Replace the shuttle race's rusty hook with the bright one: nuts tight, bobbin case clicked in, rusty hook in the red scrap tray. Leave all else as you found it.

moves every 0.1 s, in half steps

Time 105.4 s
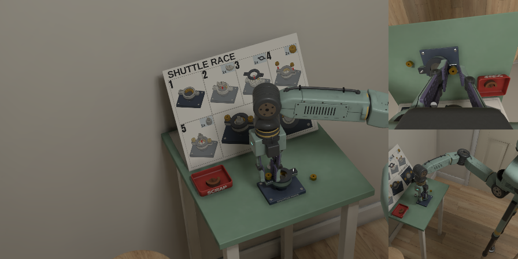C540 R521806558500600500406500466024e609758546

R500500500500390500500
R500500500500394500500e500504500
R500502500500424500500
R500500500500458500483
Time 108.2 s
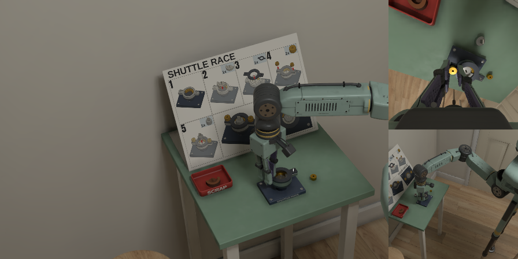C540 R521807559500600501581500559015e610749544

R498498497498610501500
R498498497498610501500e498484497
R498498497498612501500e497478495
R498498497498610501500
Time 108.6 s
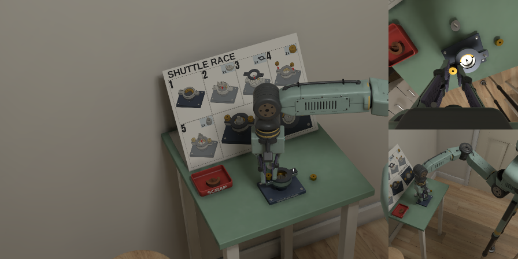C540 R521807559500600500598500479015e610745543

R498498497500612500500e499478494
R498498497500608500500
R498498497500610500500e498474492
R497498499500604500500
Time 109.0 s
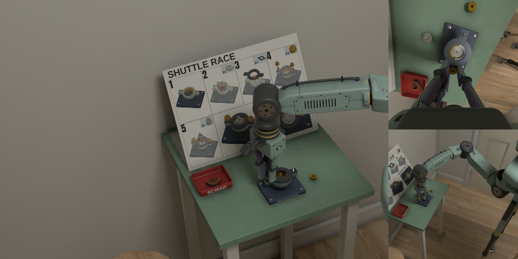C540 R521807559501600500551500414015e609740542

R497498499500574500500
R499498498501544502510e500486496
R499498498501520502509
R500500500500508500500
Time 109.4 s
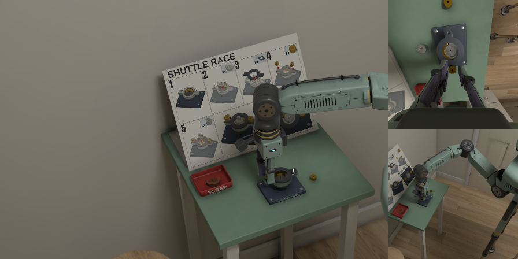C540 R520806558500600501523501403024e609737541

hold
hold
hold
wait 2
R500500500500454500500
